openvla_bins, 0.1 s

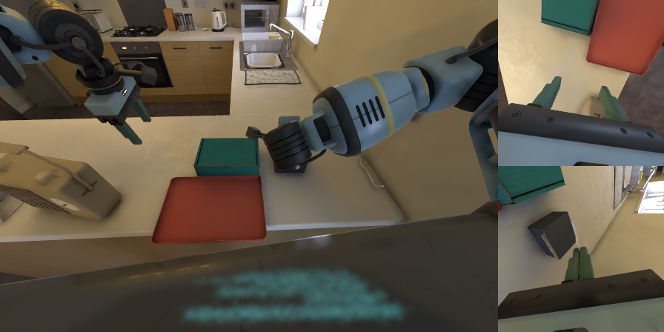R 120 -84 496, 25 -23 94, 0 -97 -23, 0. L -284 -99 436, -1 51 86, 1 86 -51, 69. Base. Head -8 49. Camera 525, 0 -66 -75

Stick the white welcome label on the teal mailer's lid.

112 126 131 128 128 128 4 128 128 128 128 128 128 160 128 128 128 128 128
